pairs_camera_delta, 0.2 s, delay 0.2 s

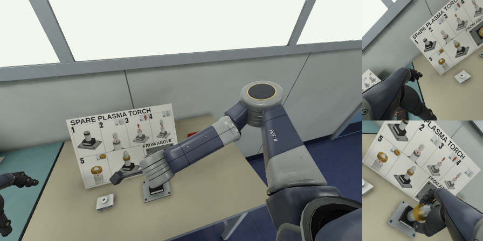R -104 209 550, 0 78 62, -30 -60 75, 47, tips 15 16 125, 23 78 126, 6 77 125, -10 41 59, -22 41 53. L -414 215 373, 0 78 63, 27 60 -75, 96, tips 15 12 123, 21 -106 124, 4 -106 125, -13 -107 122, -28 -104 102. Base. Camera 614, 0 -78 -63

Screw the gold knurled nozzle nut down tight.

R: position x=+0 y=-1 z=+0 rotation rx=+0.0 ry=-32.5 rz=-25.8 grip=-1 thumb thumb_x=+0 thumb_y=+1 thumb_z=+0 index index_x=+0 index_y=+0 index_z=+0 middle middle_x=+1 middle_y=+0 middle_z=+0 ring ring_x=+0 ring_y=-1 ring_z=+5 little little_x=+0 little_y=+0 little_z=+4 | L: position x=+0 y=+0 z=+0 rotation rx=+0.0 ry=-0.1 rz=+0.1 | base forward=+0 left=+0 turn_left=+0.0
